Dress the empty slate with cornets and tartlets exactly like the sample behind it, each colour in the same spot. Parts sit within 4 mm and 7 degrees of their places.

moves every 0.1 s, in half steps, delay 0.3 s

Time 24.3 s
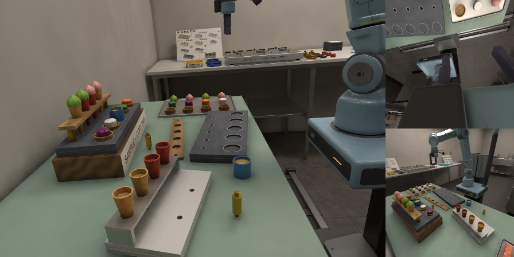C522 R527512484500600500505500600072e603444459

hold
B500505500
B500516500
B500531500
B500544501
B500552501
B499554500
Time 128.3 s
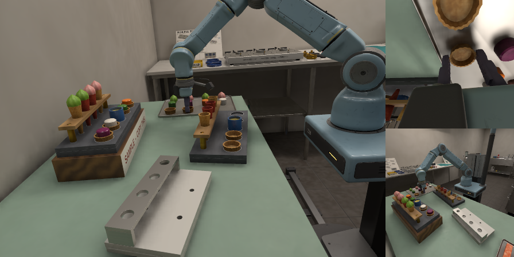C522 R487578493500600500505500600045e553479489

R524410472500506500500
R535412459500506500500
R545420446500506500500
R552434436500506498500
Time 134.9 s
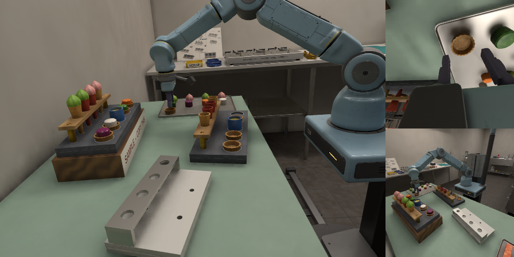C522 R471573493500600500505500600054e545488486

R493516504
R493524504
R496528501
R497522503
R499514504
hold
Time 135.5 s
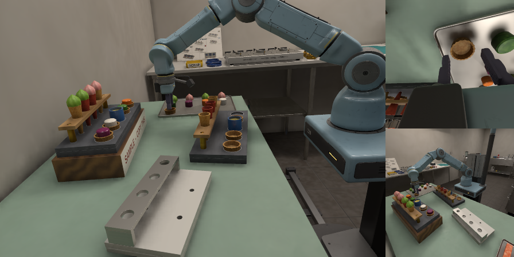C522 R470576493501600500505500600054e543491487

hold
hold
R498500500500500500490
hold
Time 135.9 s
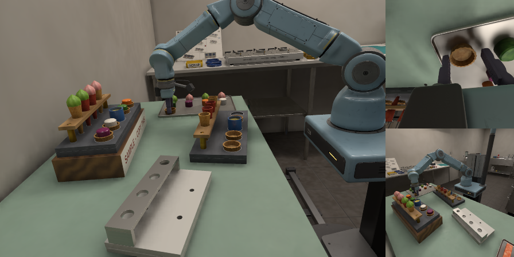C522 R470579494500600500505500600054e542492487

R500500500
hold
hold
hold
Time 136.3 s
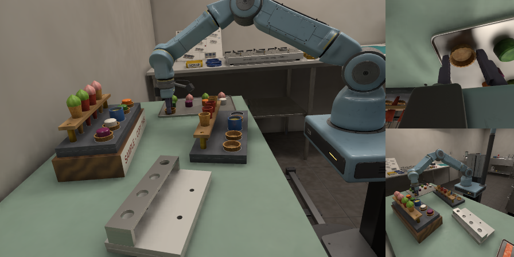C522 R469579494500600500505500600045e542492487

R501490498
R507478496
R524462488
R544452477500502500500e541442498
R560444469500504500500
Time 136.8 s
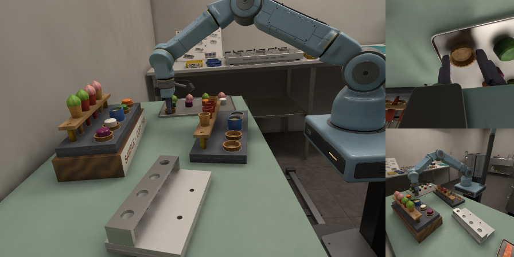C522 R470578494500600500505500600045e543490487

R570444465500504500500
R574446459500506500500
R576450459500506500500
R578458458500506500500
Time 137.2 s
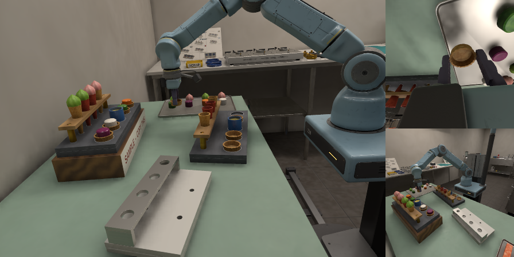C522 R480567488500600500507500600045e554476485

R582464457500508498500
R586472454500508498500
R586482454500506498500
R586500454500506498500
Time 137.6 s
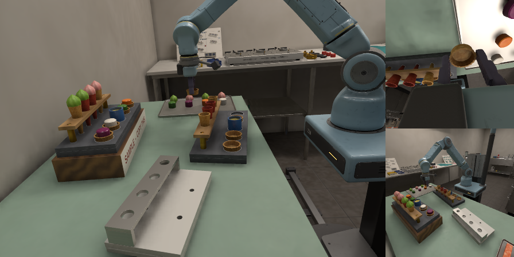C522 R497557479499600500512500599045e568461478

R584518455500506500500
R573542460500506500500
R560558469500504500500
R540562480500504498500e483510504
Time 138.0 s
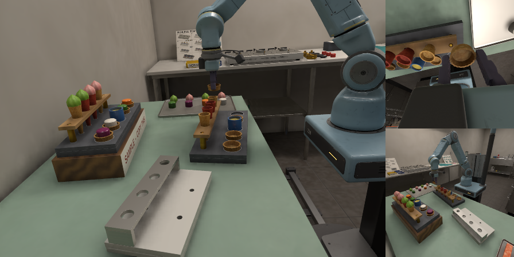C522 R516555469500600500517500599045e580452470

R526554488
R515544492
R507526496
R502512500
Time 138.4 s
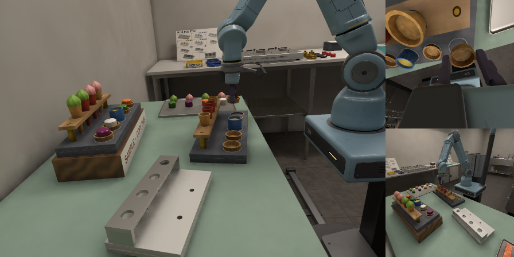C522 R527565463500600500520500598045e579452469

R500502500
hold
hold
hold
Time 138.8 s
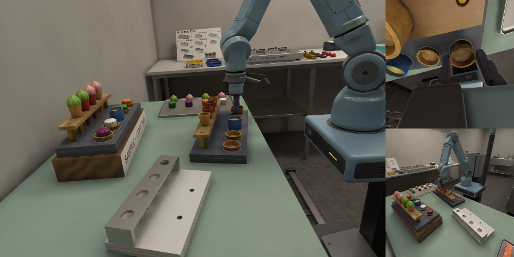C522 R529572462500600500520500598045e575454470

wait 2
R501502498
R503506497
R503508497
R502508500
R497508503
R493510504
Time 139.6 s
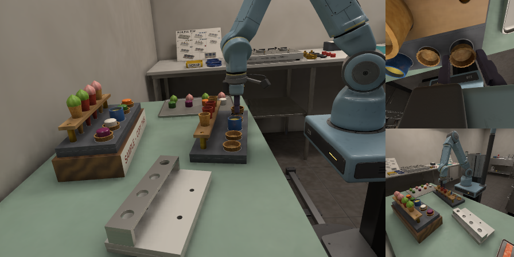C522 R529573461500600500520500598045e575454470

R494512501
R500510500
R500504500
hold
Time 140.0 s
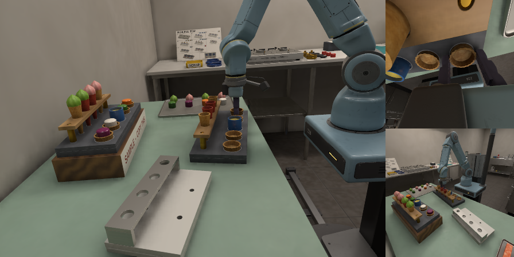C522 R528575462501600500520500598045e572456470

hold
R500502500500500500506
hold
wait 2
R500492500
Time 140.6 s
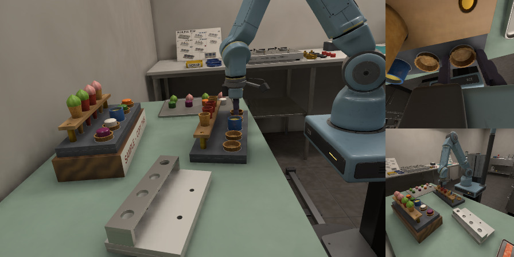C522 R528575462500600500520500598045e572456470

R500480500
R497470513
R493464539500498500500
R491470564498494500500
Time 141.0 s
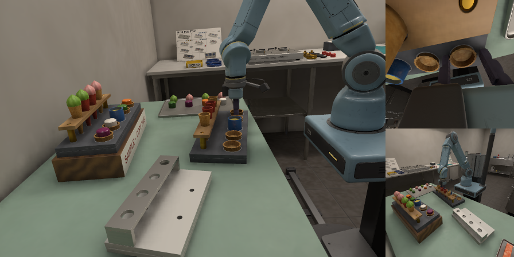C522 R528575462500600500520500598051e573455470

R488480585498490500500
R487492598500490500500
R487502600500490500500
R487508600500488500500
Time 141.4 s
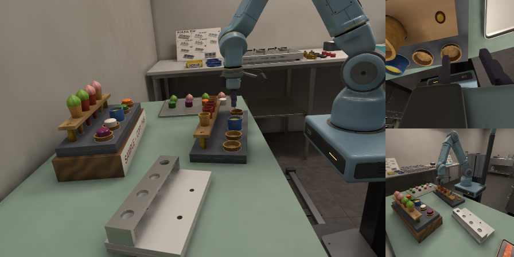C522 R527568469500600500518500598051e578454473

R487512600500490500500
R487514590500492500500e497526556
R489514575502494501500e497524548
R493514555502496501500e498520533
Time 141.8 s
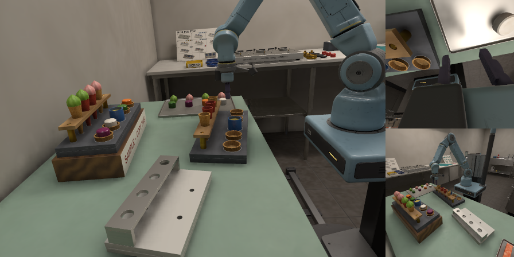C522 R524568494500600499509501600051e579458488

R496510534
R498506517
R498500507500500500500
hold
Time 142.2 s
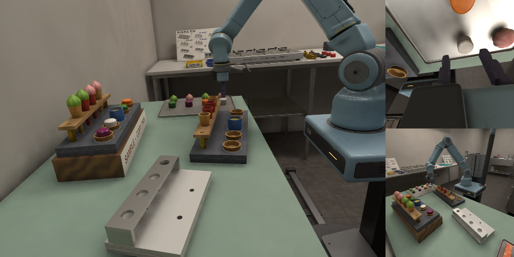C522 R523571508500600500505500600051e579462495

hold
hold
hold
hold
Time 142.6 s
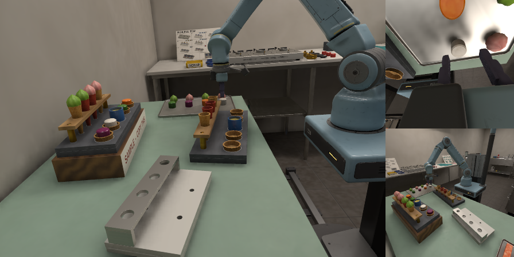C522 R522571510500600500505500600051e579463496

hold
R502508500500500500490
R502514500
R502520501
R502524501
R500520502
R500512502
